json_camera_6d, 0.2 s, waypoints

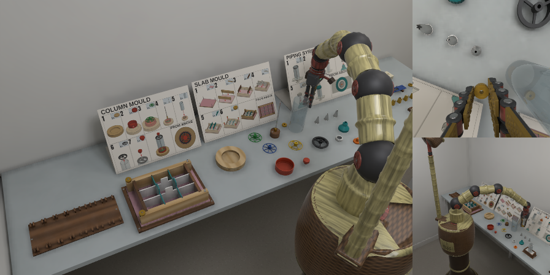R 517 -180 1930, -2 73 68, -62 52 -58, 23. Base. Camera 1317, 0 -72 -69
{"arm": {"position": [0.517, -0.180, 1.930], "rotation": [0.781, 0.441, -0.443, -0.624, 0.524, -0.579], "gripper": 0.023}, "base": [0.000, 0.000, 0.000]}

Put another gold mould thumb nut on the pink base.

{"arm": {"position": [0.517, -0.233, 1.887], "rotation": [0.865, 0.353, -0.357, -0.502, 0.576, -0.646], "gripper": 0.000}, "base": [0.000, 0.000, 0.000]}
